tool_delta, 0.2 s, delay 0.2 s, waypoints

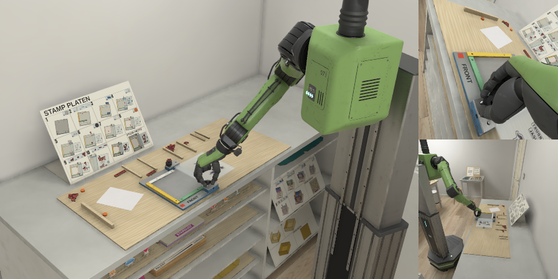R 11 1013 1490, 2 100 -3, -100 2 -4, 16, tips 15 31 124, 23 58 125, 6 65 126, -10 43 56. Base. Camera 1067, 1 49 87, 100 -2 0

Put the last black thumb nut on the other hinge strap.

R500502499507502589485t500513496i499496498m500489495r500499500 B500500500
